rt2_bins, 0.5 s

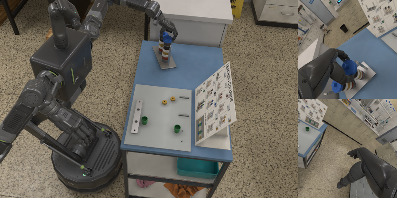R 301 -399 427, 0 0 -100, 100 0 0, 96, tips 15 -12 123, 21 106 124, 4 106 125, -13 107 122, -28 104 102. L 399 539 223, 0 0 -100, -95 -31 0, 52, tips 14 -13 124, 24 -79 125, 5 -80 125, -10 -43 56, -22 -42 51. Base. Camera 708 -855 1283, -18 63 -76, 95 32 3

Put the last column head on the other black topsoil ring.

0 128 128 128 128 128 128 0 128 128 128 128 128 128 128 128 128 128 128 128 128 128 128 126 147 99 128 128 128 156 128 128 128 128 128 128 128 128 128 128 128 128 128 128 128 128 128 128
